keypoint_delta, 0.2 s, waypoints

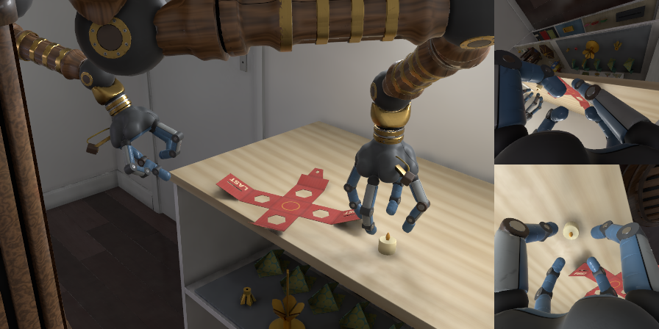R 275 646 1124, 0 100 1, -81 0 59, 82, tips 0 -57 179, 47 0 179, 0 44 179, -47 0 179. L -209 625 1311, 53 82 -22, -76 57 32, 15, tips 0 0 179, 34 0 132, 0 -34 132, -34 0 132. Base. Camera 725, -1 42 91, 100 2 0

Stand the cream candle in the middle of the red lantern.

R512499489488501504513501490t500513500i495500500m500497500r505500500 L500500500497503502503498499t500500499i500500500m500500500r500500500 B500500500
